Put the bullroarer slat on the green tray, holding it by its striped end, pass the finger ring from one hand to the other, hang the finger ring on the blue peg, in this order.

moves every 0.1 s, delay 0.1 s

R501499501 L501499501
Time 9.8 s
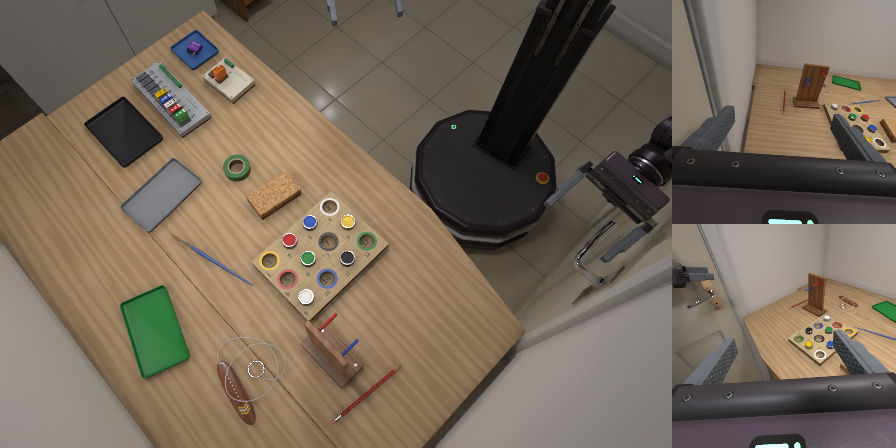C567 R508674427513531406401503488110e539637557 L588687326424528441437494578110e696673420

B501498501
B504493505
L501500500 B507487511
B511480517
B515474522
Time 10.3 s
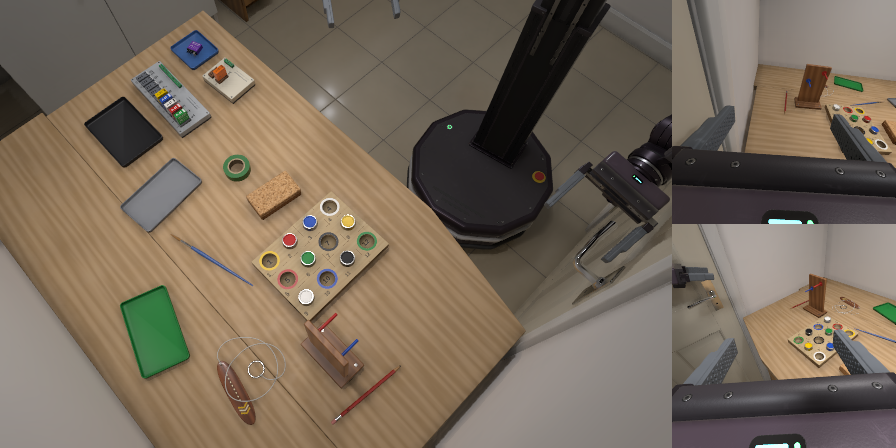C567 R505673424515531406401503485110e530637555 L588687326426528439435494576110e691673423

B519468526
B522463530
R500500501 B524458535
B527454539
B530451542
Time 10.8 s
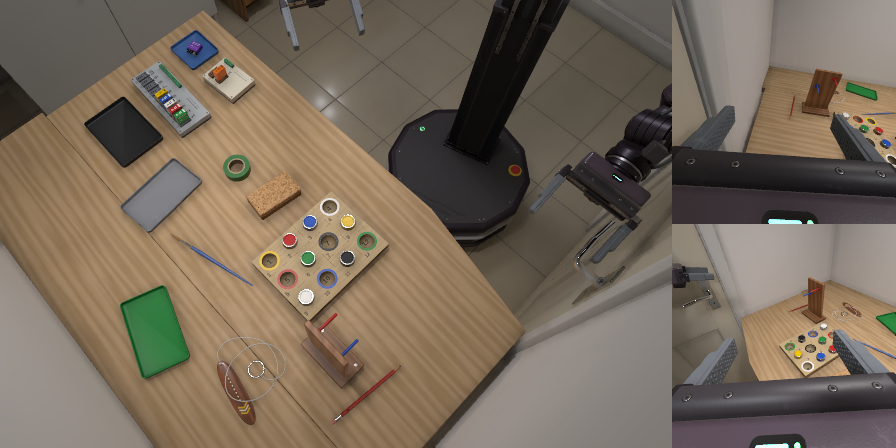C567 R487673412527531409404503472110e496637544 L582687324434528430426494567110e673673433

B532447544
B533444546
B535442548
B536442550
B536441550
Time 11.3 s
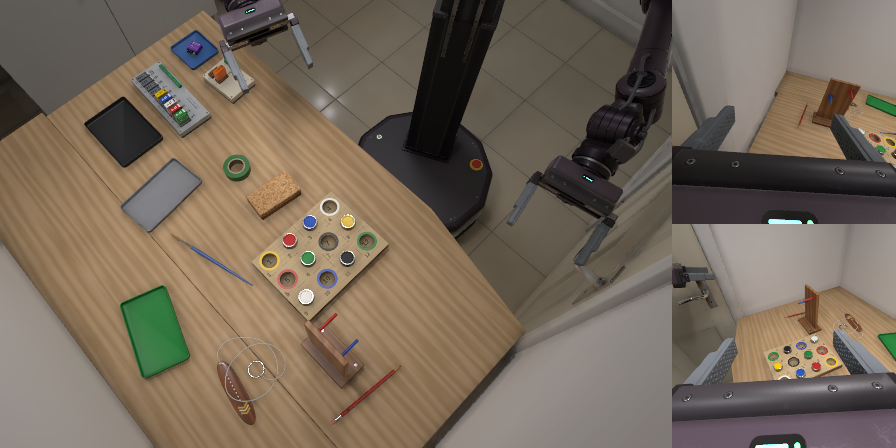C567 R464674389543531415411503455110e450637521 L573687321448528419415494552110e644673444

B536441550
B536442549
B534443548
B533445546
B531448544
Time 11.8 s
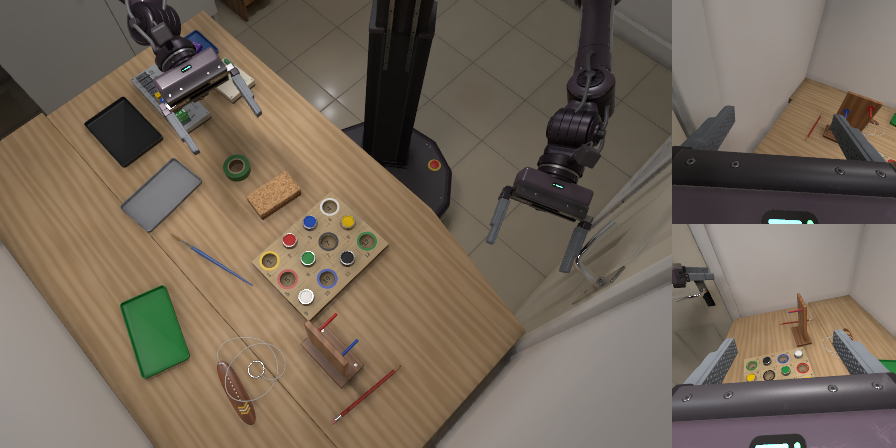C567 R446674362558531425421503439110e408637489 L566687315464528411407494535110e612673450

B529452541
B526456537
B524460533
B520465529
B517471525
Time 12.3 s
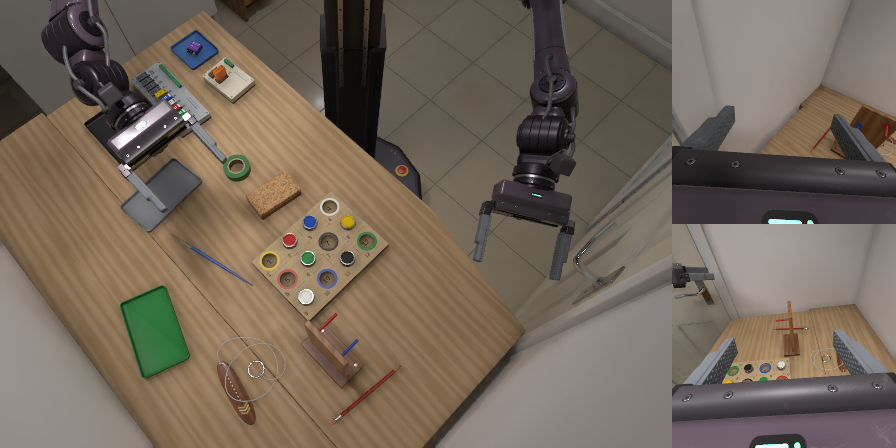C567 R436674340568531434430503429110e381637461 L562687310477528407403494522110e589673450

B513476520
B510482514
B506489509
hold
hold
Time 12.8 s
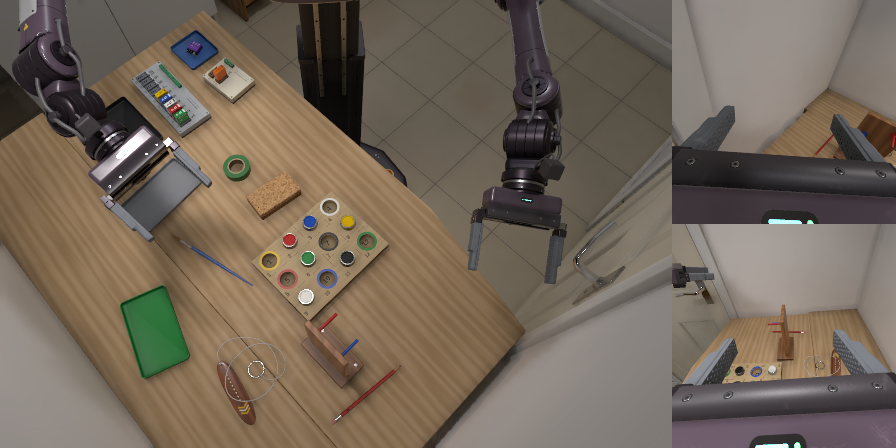C567 R433674332571531437433503426110e372637450 L560687308482528406402494517110e580673450

hold
hold
hold
hold
hold
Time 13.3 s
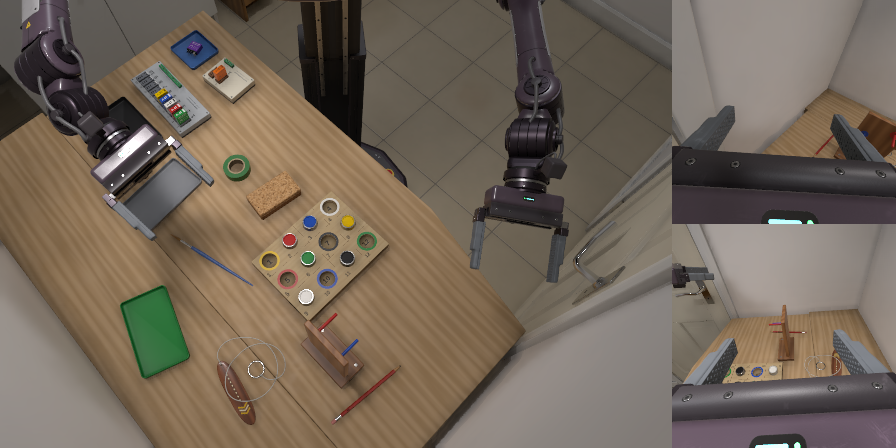C567 R434674332571531437433503426110e372637450 L561687308481528406402494518110e581673450

hold
L501499502
hold
R501499500500500500460
R503502492502501502460
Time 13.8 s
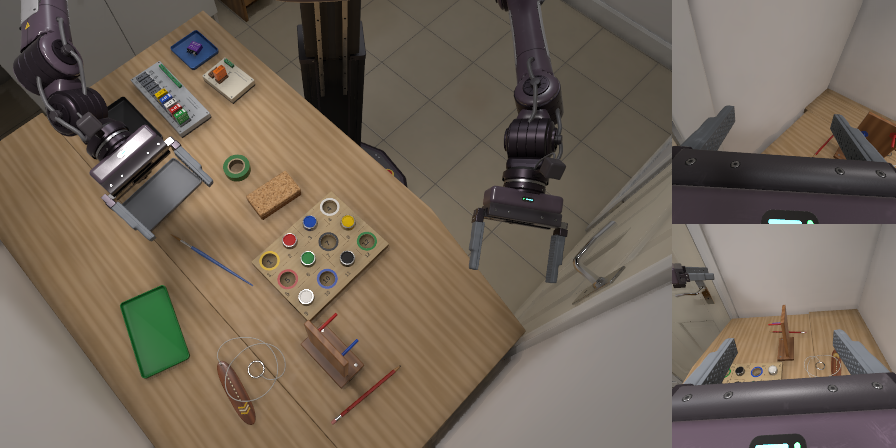C567 R434673332571531437433503426110e372637450 L561687308481528406402494518110e580673450

R505505483504502504460
R508507475505502505500
R510508470507503506500e485484454
R510507469507503507460e486478450
R507507473506503506460e493486458
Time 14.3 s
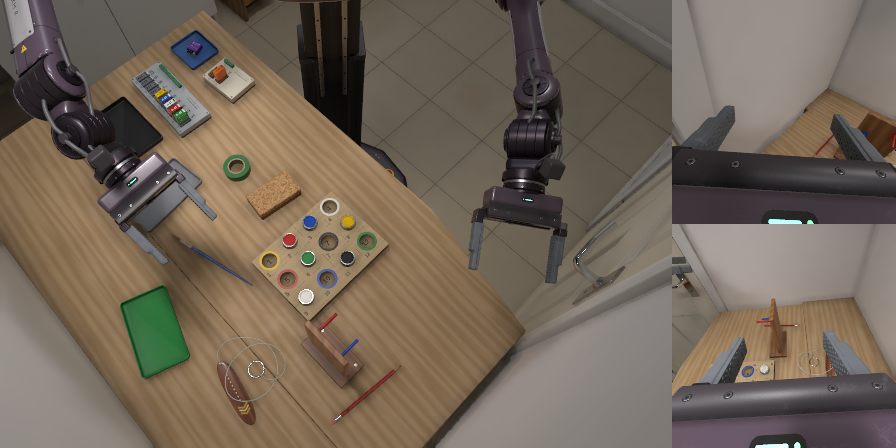C567 R438678318565545439430504429073e366631430 L560687308482528406402494517110e580673450

R504506477505504505473e503505467
R504506479505503505500e510522474
R506506478506503506500e517533472
R508509470507503507500e526540462
R511513463509504508500e534539451
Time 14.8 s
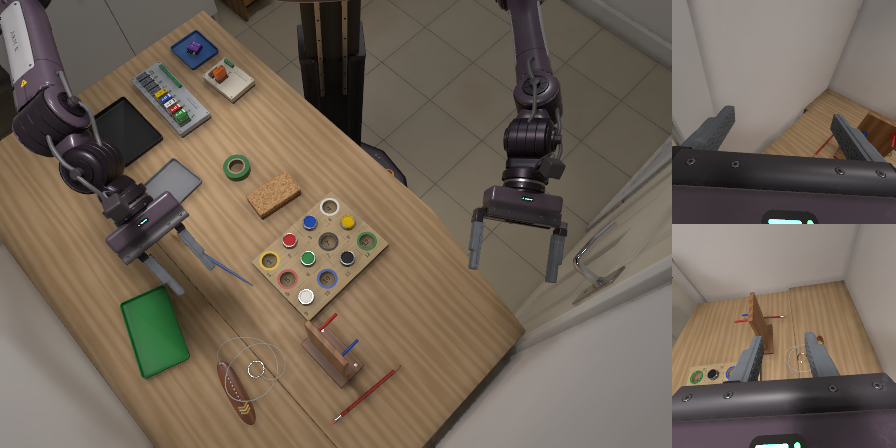C567 R441682303556558441425504434046e372643413 L560687309482528406402494517110e580673450

R512517458510504509500e537526444
R511518455510504510500
R510519456511505510500
R509521457511506510500
R507521459510505510500
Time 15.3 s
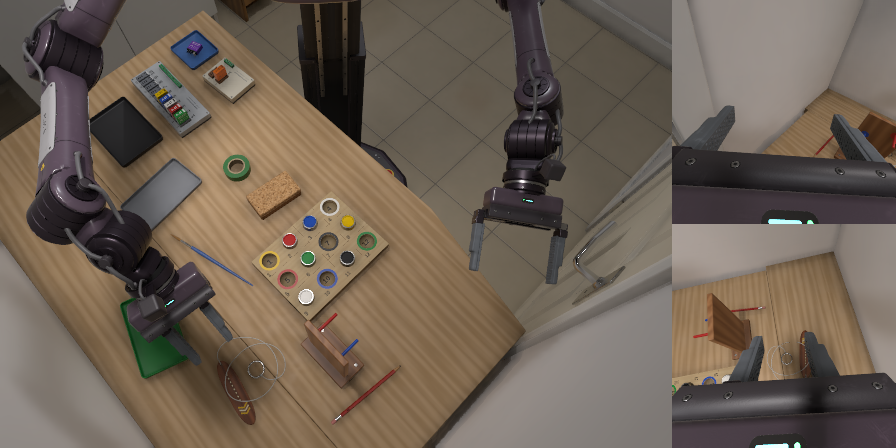C567 R447694278539578451419504441046e394649382 L561687308482528406402494517110e580673450

R506520462509505509500
R505517468507505508500
R503513477505504506500
R500507487503503504500
hold
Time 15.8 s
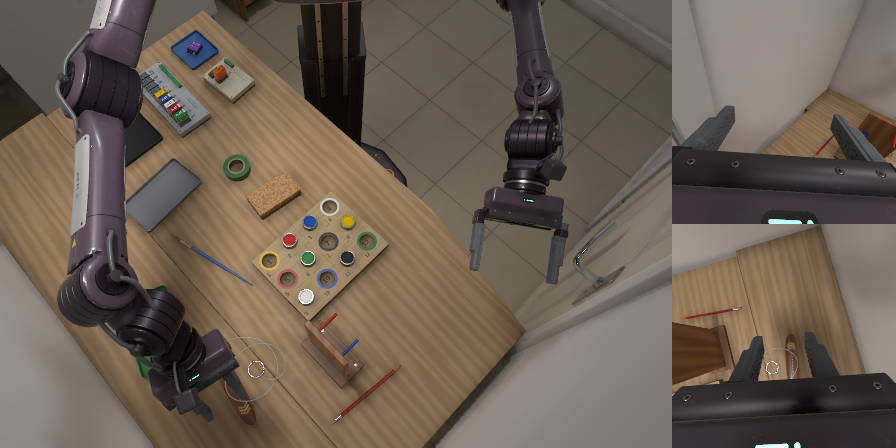C567 R450703262525588460415500447046e413639363 L561687308482528406402494517110e580673450

R499499501
hold
hold
hold
hold
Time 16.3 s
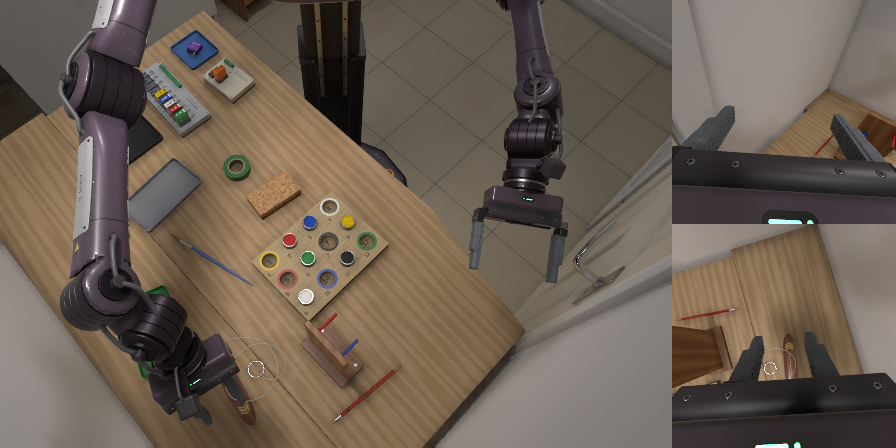C567 R449703262524588460415500447046e414639363 L561687308481528406402494518110e580673450

R500498503
hold
hold
hold
hold
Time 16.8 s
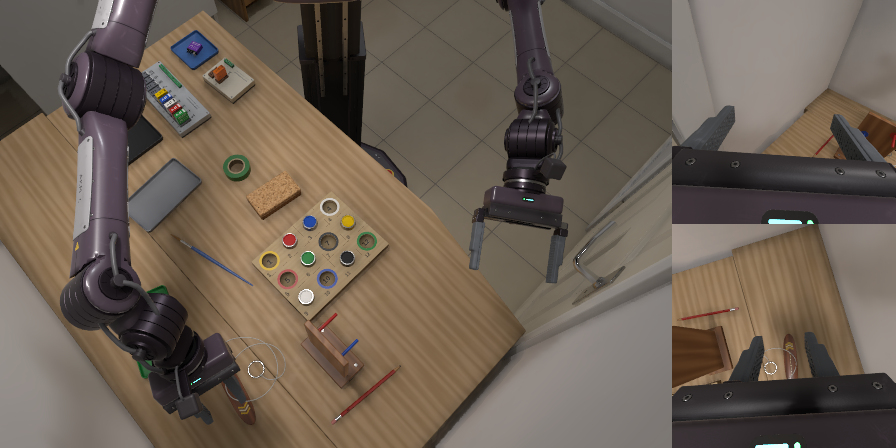C567 R449703262524588460415500447046e413639363 L561687308481528406402494518110e580673450

hold
R500502501e505502497 L500503501e500504497
R500508502e505508498 L500508501e500510497
R500514502e504514498 L500514501e500516497
R500519502e504517497 L500519501e500520497
R500524502e505519498 L500524501e499521497
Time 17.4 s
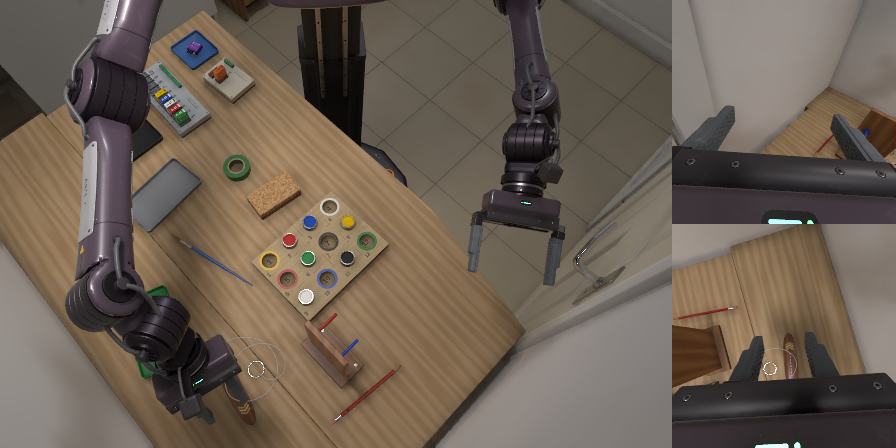C567 R449708262525588460415500447046e414645363 L561692308481528406402494517110e580679450

R500523501500500500500e505519498 L500523501e499520497
R500519501e504518497 L499520502e500520497
R500517502e503518498 L499519502e500521497
R500518502e503518498 L500518501e500521497
R500519502e503518498 L500518501e500521497
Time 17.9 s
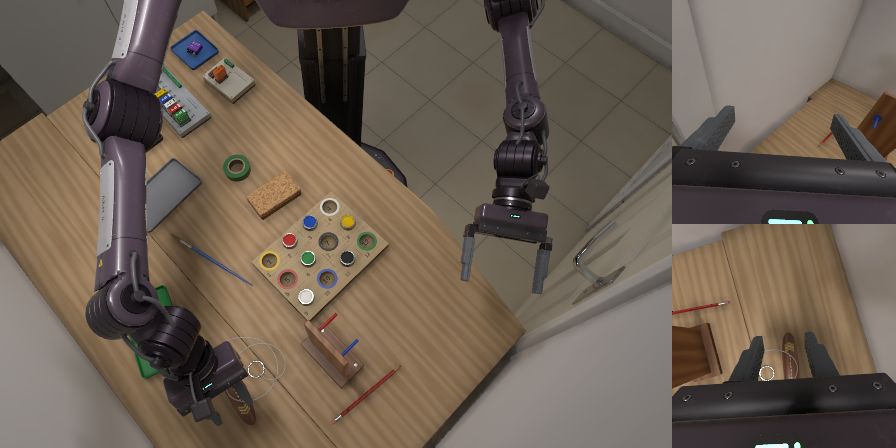C567 R449721262525588460415500447046e414657363 L561705308481528406402494518110e580690450

R500519502e503518498 L500519501e500521497
R500519502e503518498 L500520501e500521497
R500519502e503518498 L500519501e500521497
R500517501e503518498 L500517501e500521497
R500518501e504519498 L500519501e500521497
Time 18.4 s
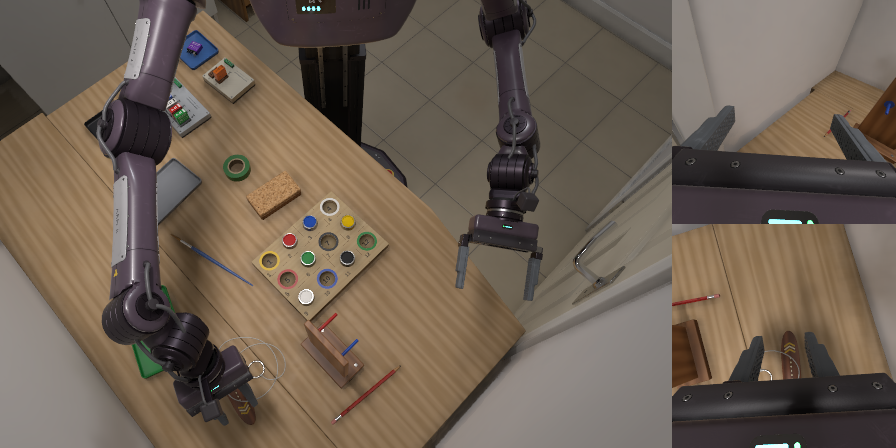C567 R449732262524588460415500447046e414668363 L561716308481528406402494518110e580702450

R500519502e504519498 L500520501e500521497
R500519502e503518498 L500519501e500521497
R500516502e502517498 L500516502e500521497
R499511502e502516498 L499511502e501519497
R499505502e502509498 L499505501e501511497
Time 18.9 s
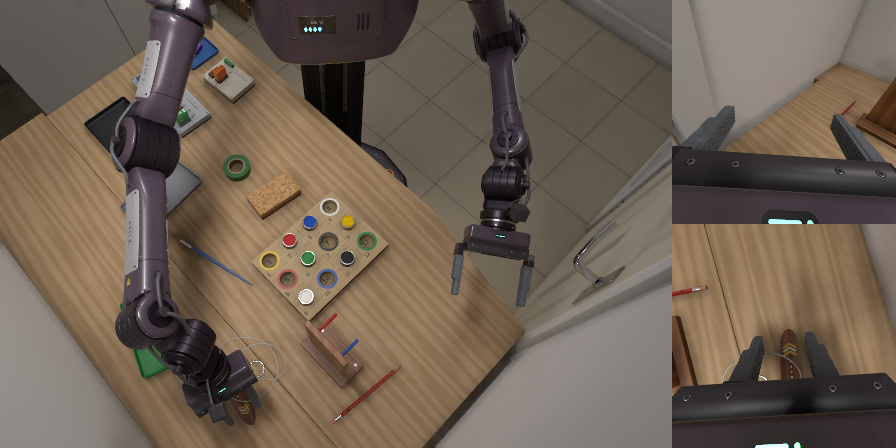C567 R450742262524588460415500447046e414679363 L561726308481528406402494518110e580713450

L500501501
hold
hold
hold
R500502501
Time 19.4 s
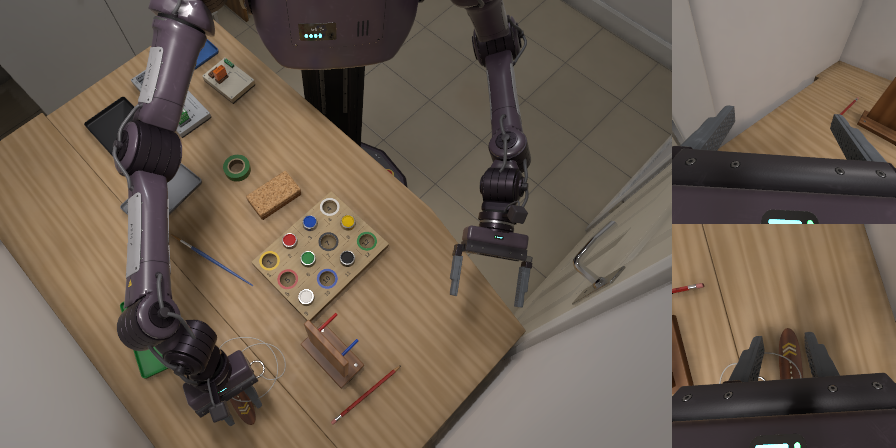C567 R449743262525588460415500447046e414680363 L561727308481528406402494518110e581713450

R499509501
R498517501500499500500
R498524501
R498526501500499499500
R499522502
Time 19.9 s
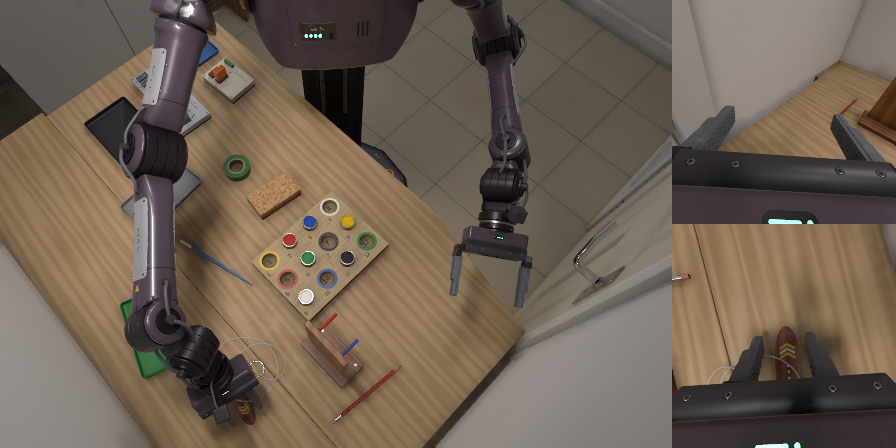C567 R448754262526588461416501446046e417681362 L561727308481528406402494517110e581713450

R500515502499499500500
R499507502
hold
R499503502501500500479
hold
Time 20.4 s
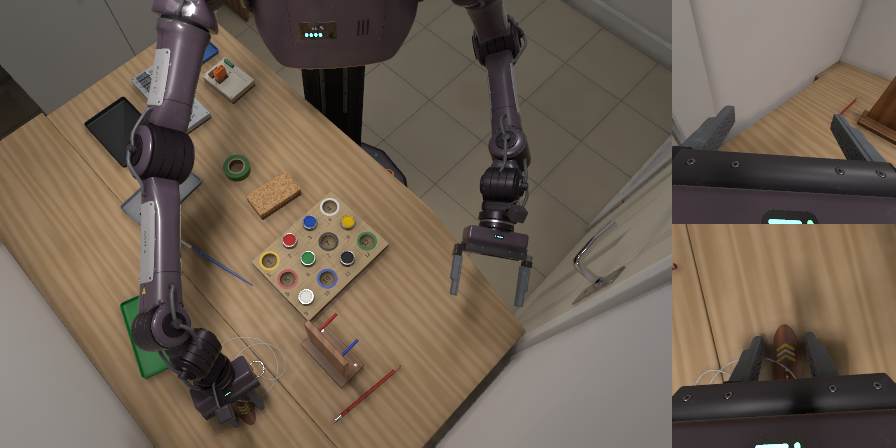C567 R448757261526588460416500445046e419681362 L561727309481528406402494518110e581713450

hold
hold
hold
R500503503
hold
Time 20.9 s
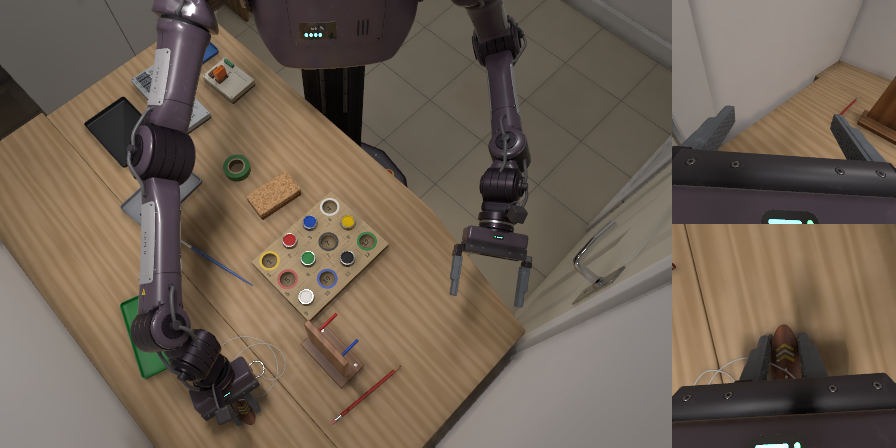C567 R448757261526588460416500445031e419680362 L561727308481528406402494518110e580713450

R500503503500500500492
hold
hold
R499495504500501501500
R497484505
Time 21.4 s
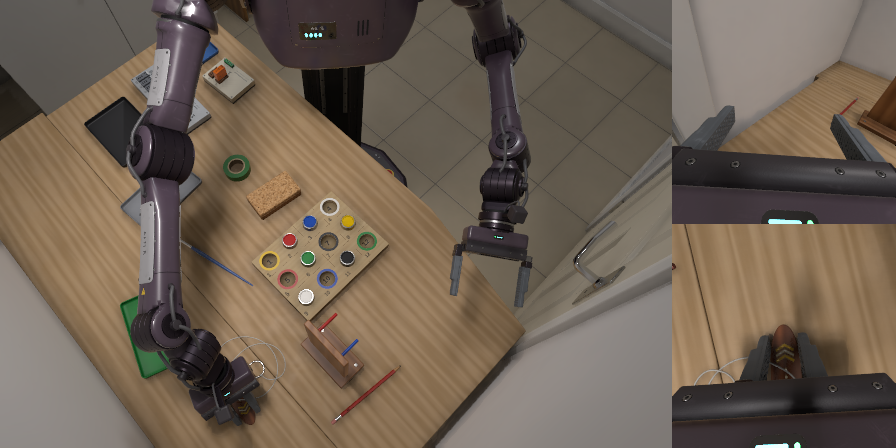C567 R448757262525588460416500446031e418681363 L561727308481528406402494517110e580713450

R493468506499501502500
R489459509499502503500
R481460514498503504500
R472466518496504506500
R464478523496505508500e469505522
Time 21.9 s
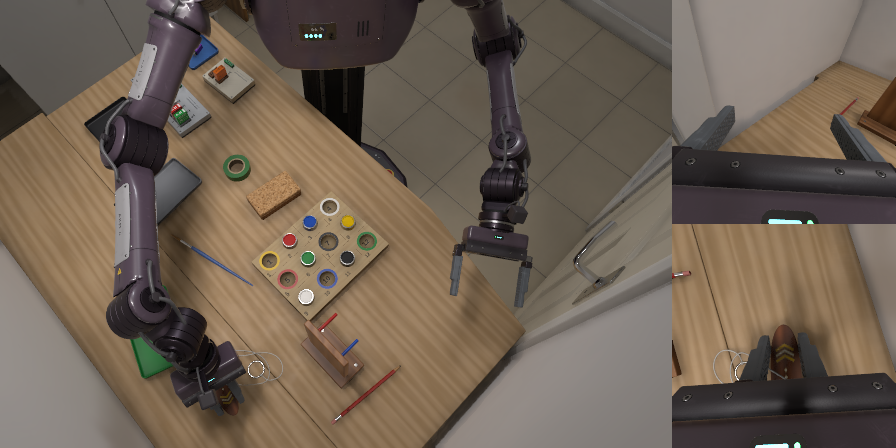C567 R439738267517588455414491450031e402681369 L561727308481528406402494518110e581713450

R459488526497505507500e469506526
R458495528498503504500
R460500528500500500500
R463506529503497495500
R465511529505495491500
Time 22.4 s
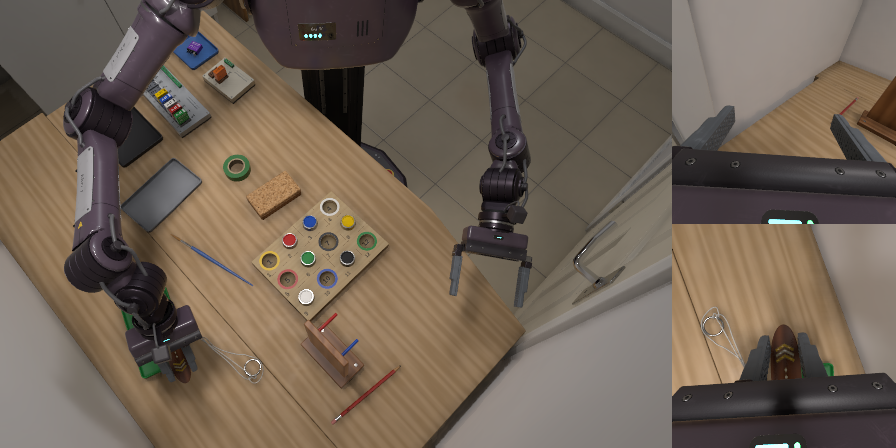C567 R417736282512588454413487453031e385682385 L561727308481528406402494518110e581713450

R468518525505495491500
R473523521504496493500
R482521516502498496500
R489514510501499498500
R496507505
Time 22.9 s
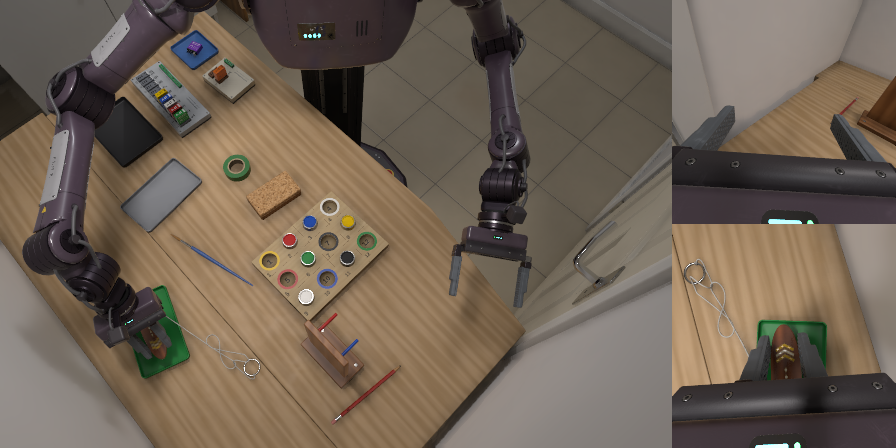C567 R404747292525588460415500447031e379681393 L560727308481528406402494518110e581713450

R499501502
hold
hold
hold
R501508501
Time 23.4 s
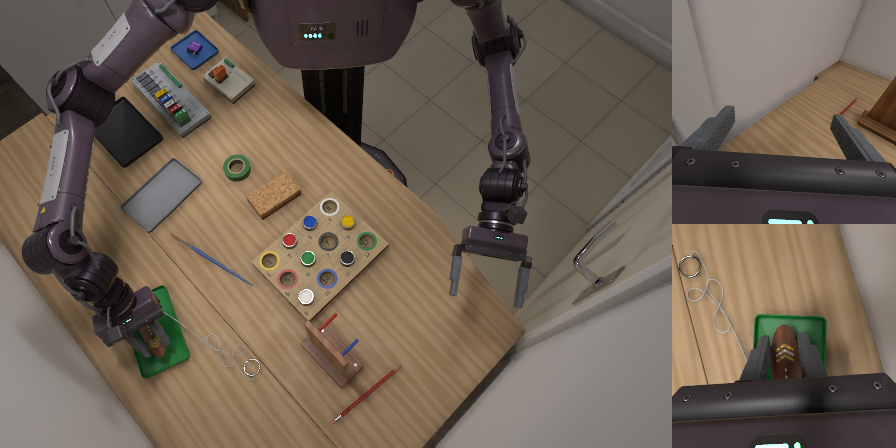C567 R404747292525588460415500447031e379681393 L561727308481528406402494518110e581713450

R501518501
R501520502
R501515502499499500511
R501508501
R500502501500500500500
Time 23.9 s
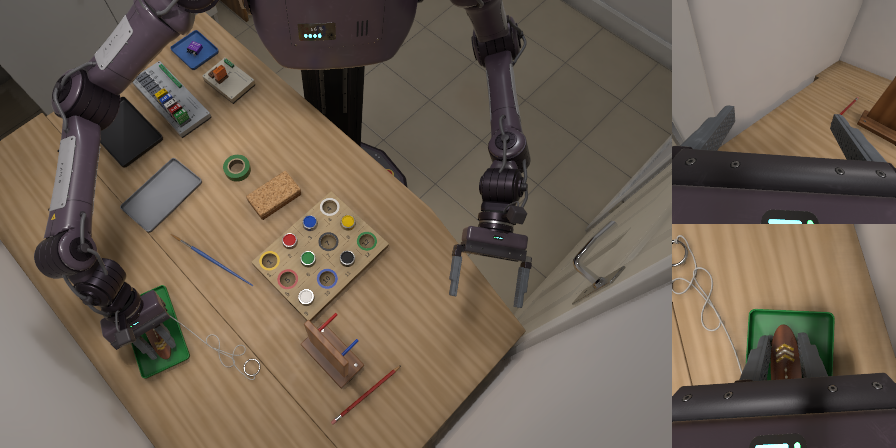C567 R404756292526588460416500446031e380684394 L560727308481528406402494518110e581713450

hold
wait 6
R501498501
hold
hold
hold
